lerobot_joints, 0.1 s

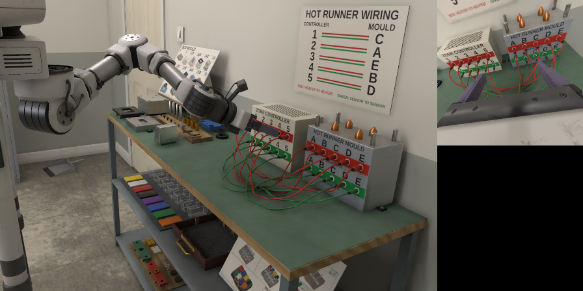R joints -40 111 95 129 144 81 -104, 779 -153 211, 91 2 -41, 1 -100 -1, 110. Torso joints 632. Base. Camera 147 -995 505, 48 82 -32, 87 -50 3
{"j1.pos": -39.7, "j2.pos": 110.8, "j3.pos": 94.8, "j4.pos": 129.5, "j5.pos": 143.8, "j6.pos": 81.4, "j7.pos": -103.6, "grip.pos": 100, "t1.pos": 632.0, "forward.pos": 0.0, "left.pos": 0.0, "turn_left.pos": 0.0}

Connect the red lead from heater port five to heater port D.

{"done": true}
